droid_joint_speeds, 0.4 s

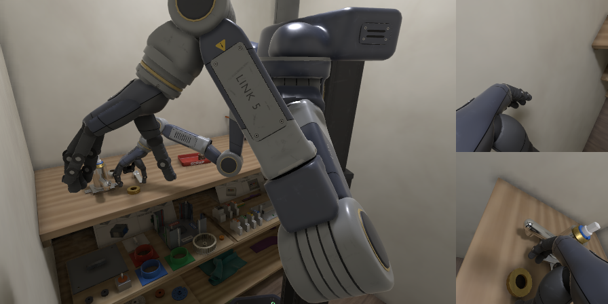R joints -19 16 35 97 7 -77 -27, 511 -238 45, 0 0 -100, 99 16 0, 68, tips 15 5 124, 24 88 126, 6 89 125, -10 40 65, -22 40 59. L joints -101 -66 141 125 74 -112 23, 362 336 326, 0 0 -100, -100 0 0, 96, tips 15 12 123, 21 -106 124, 4 -106 125, -13 -107 122, -28 -104 102. Torso joints 656. Base. Camera 263 684 480, -12 -94 -33, -99 12 1

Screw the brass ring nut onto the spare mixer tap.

[0.00, -0.01, 0.00, -0.02, 0.01, 0.02, -0.02, 0.31, 0.000, 0.005, 0.000, 0.000, -0.005, 0.001, -0.001, -0.007, -0.001, 0.000, 0.002, 0.003, 0.002, -0.002, 0.002, 0.00, 0.00, 0.00, 0.00, 0.00, 0.00, 0.01, 0.00, 0.000, 0.000, 0.000, 0.000, 0.000, 0.000, 0.000, 0.000, 0.000, 0.000, 0.000, 0.000, 0.000, 0.000, 0.000, 0.000, 0.000, 0.000, 0.000]
